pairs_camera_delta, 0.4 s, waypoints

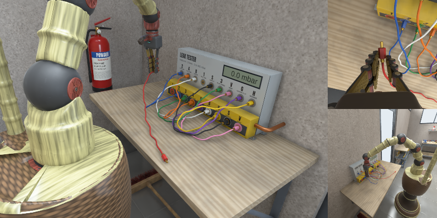R -53 -217 1217, 3 86 51, 78 30 -55, 16. Base. Camera 527, 4 -90 -43

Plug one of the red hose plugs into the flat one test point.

position x=+46 y=+13 z=+55 rotation rx=-0.1 ry=+14.0 rz=+6.1 grip=-16 | base forward=+0 left=+0 turn_left=+0.0
